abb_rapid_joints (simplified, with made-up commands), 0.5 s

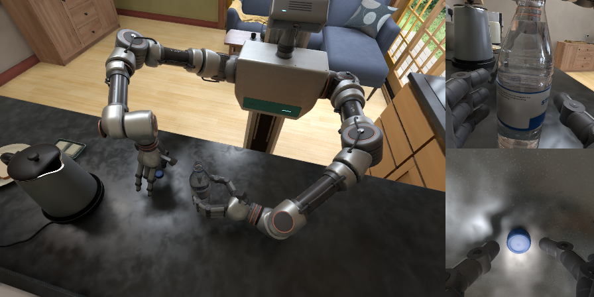R joints -53 131 46 86 -65 79 -146, 573 -354 29, 0 0 -100, 99 -15 0, 44, tips 0 -32 145, 23 84 142, 0 29 146, -23 85 142. L joints 100 4 -118 52 -147 -62 -17, 630 -159 89, -22 -97 0, -97 22 0, 72, tips 0 47 145, 23 -42 147, 0 -42 147, -23 -42 147. Torso joints 571. Camera 928 -48 677, -62 -13 -77, -25 97 4
T_ROB_R: MoveAbsJ [-53.2,131.4,46.4,85.8,-65.4,78.7,-145.6], v10, fine, tool0;
T_ROB_R: g_MoveTo 43.7;
T_ROB_R: Set_thumb [0.0,-32.1,144.7];
T_ROB_R: Set_index [23.0,84.3,141.7];
T_ROB_R: Set_middle [0.0,29.3,146.5];
T_ROB_R: Set_ring [-23.0,84.8,141.9];
T_ROB_L: MoveAbsJ [99.6,4.1,-117.9,51.8,-147.1,-61.8,-16.6], v10, fine, tool0;
T_ROB_L: g_MoveTo 72.0;
T_ROB_L: Set_thumb [0.0,47.5,145.1];
T_ROB_L: Set_index [23.0,-42.0,146.9];
T_ROB_L: Set_middle [0.0,-42.2,146.9];
T_ROB_L: Set_ring [-23.0,-42.2,146.8];
Set_torso [570.6];

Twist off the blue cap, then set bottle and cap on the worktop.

T_ROB_R: MoveAbsJ [-45.5,131.7,46.8,81.1,-61.6,88.1,-149.8], v200, fine, tool0;
T_ROB_R: g_MoveTo 54.7;
T_ROB_R: Set_thumb [0.0,-37.8,144.6];
T_ROB_R: Set_index [23.0,99.8,131.0];
T_ROB_R: Set_middle [0.0,36.2,146.4];
T_ROB_R: Set_ring [-23.0,102.2,129.3];
T_ROB_L: MoveAbsJ [102.2,11.2,-119.1,53.3,-148.4,-67.7,-14.2], v200, fine, tool0;
T_ROB_L: g_MoveTo 95.1;
T_ROB_L: Set_thumb [0.0,57.0,145.2];
T_ROB_L: Set_index [23.0,-55.2,146.7];
T_ROB_L: Set_middle [0.0,-55.7,146.8];
T_ROB_L: Set_ring [-23.0,-55.6,146.6];
